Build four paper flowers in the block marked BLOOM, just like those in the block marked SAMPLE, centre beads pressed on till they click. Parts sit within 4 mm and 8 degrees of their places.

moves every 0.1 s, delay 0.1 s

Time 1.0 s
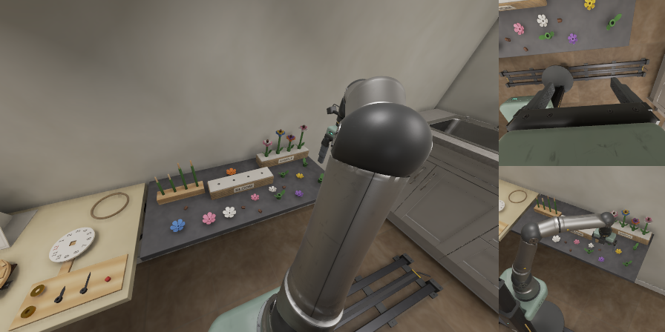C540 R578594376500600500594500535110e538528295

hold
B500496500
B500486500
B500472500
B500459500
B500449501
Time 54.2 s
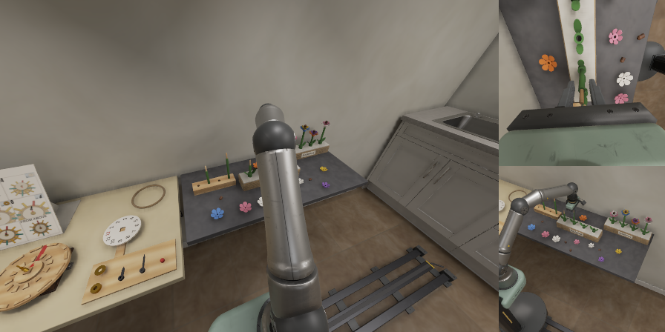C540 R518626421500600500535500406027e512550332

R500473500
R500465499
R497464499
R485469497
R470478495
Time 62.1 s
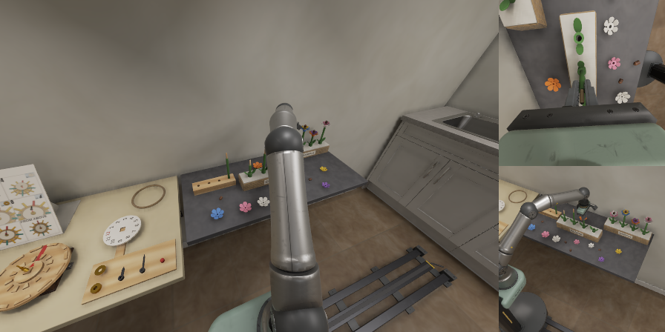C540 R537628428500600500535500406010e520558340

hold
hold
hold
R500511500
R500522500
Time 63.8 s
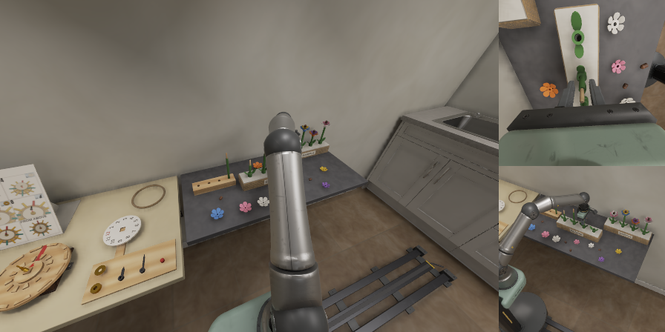C540 R537636428500600500535500406027e520559341

R501464496
R505475487
R509488477
R510502475
R509511478
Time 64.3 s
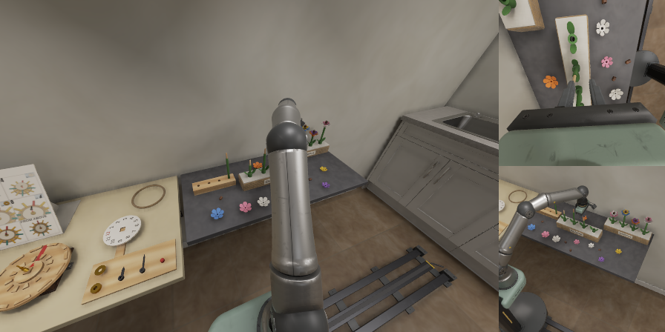C540 R539621423500600500535500406027e521552335

R505509487
R501503495
hold
hold
B500499500
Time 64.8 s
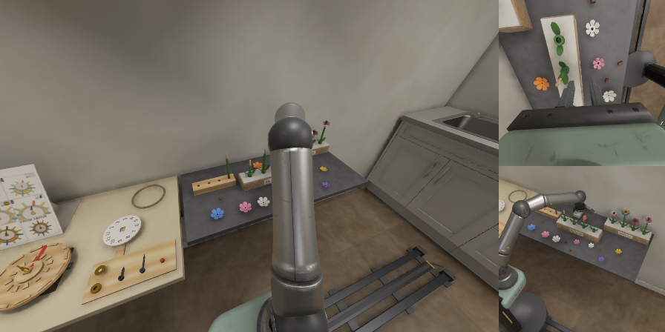C540 R541625416500600500535500406027e521547330

B500492500
B500479500
B500465500
B500454500
B500446500
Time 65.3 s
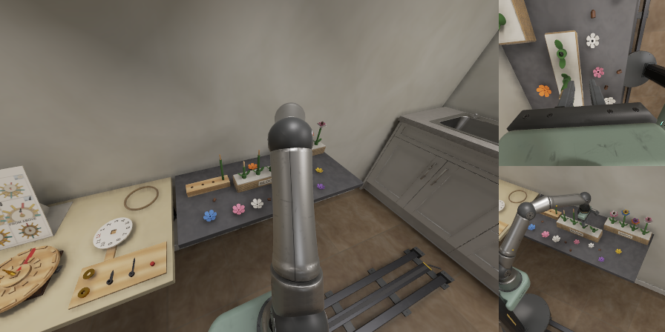C540 R541624417500600500535500406027e518547330

B500442501
B500442501
B500446500
B500452500
B500462500
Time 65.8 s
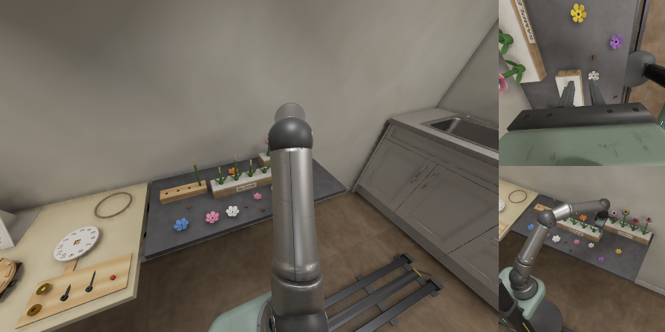C540 R541625417500600500535500406027e518547329

B500476500
B500491500
hold
hold
hold
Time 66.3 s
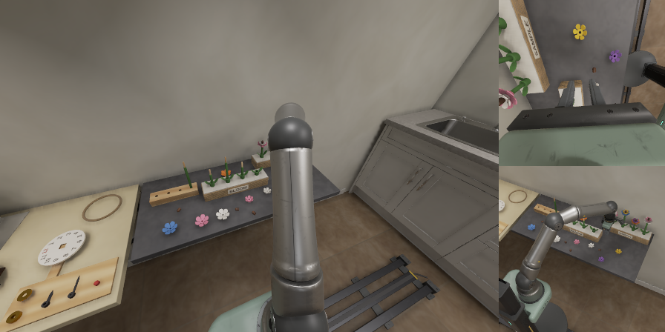C540 R541624417500600500535500406027e521547331

hold
hold
R492490499
R480481497
R463477494
R450479492
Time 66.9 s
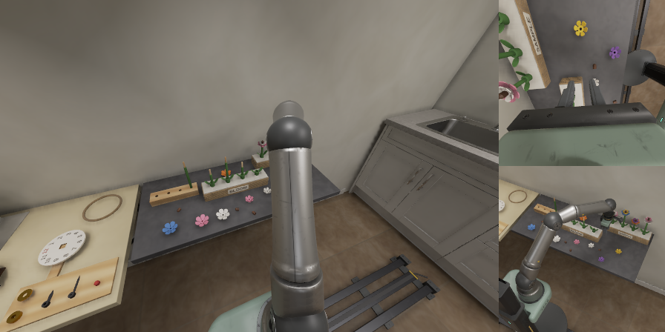C540 R537620416500600500535500406027e519546329

R442482491
R439485490500500500503
R437488490
R436490490
R436492491
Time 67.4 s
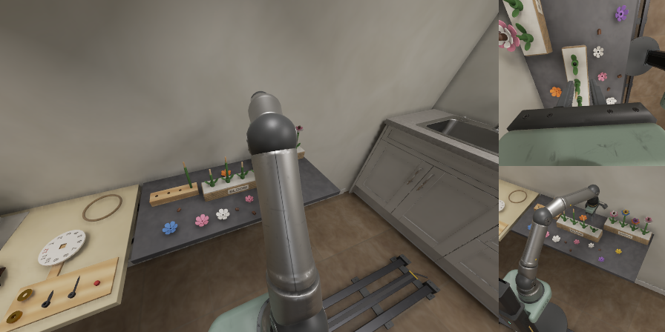C540 R505611411500600500535500406030e508542321

R436493491
R437494490
R437496490
R436497490
R435499490
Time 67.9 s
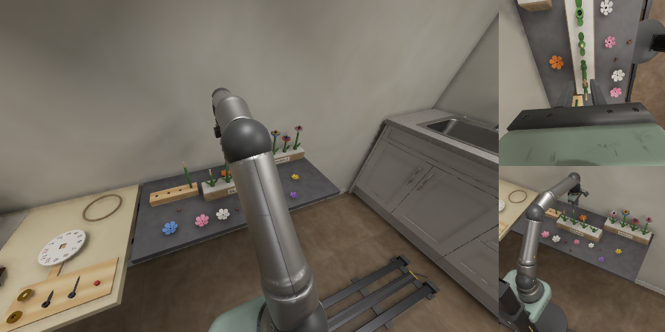C540 R470607406500600500535500406030e495544319

R436501490
R437504490
R441508491
R447512492
R463515494
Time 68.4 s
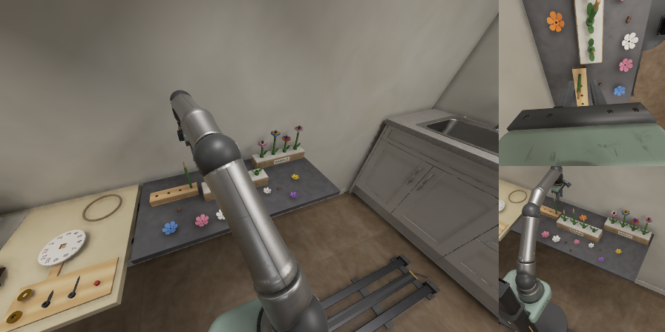C540 R435608401500600500535500406030e480554322

R479515497
R491509499
hold
hold
hold
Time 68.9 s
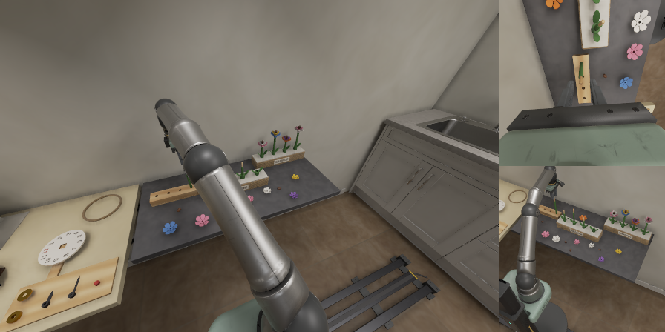C540 R424614399500600500535500406030e474560323

hold
R500511500
R499522501
R498528501
R499528501
